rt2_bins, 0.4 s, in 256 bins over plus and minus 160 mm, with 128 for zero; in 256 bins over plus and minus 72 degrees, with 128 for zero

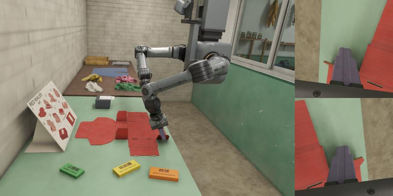R 320 -53 55, -36 2 -93, -93 11 36, 0. L 374 327 56, -35 7 -93, 92 -15 -36, 0. Base. Camera 777 1308 643, -27 -91 -32, -96 26 7

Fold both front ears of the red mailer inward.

0 131 156 138 132 122 124 255 123 101 137 123 124 131 254 128 128 128
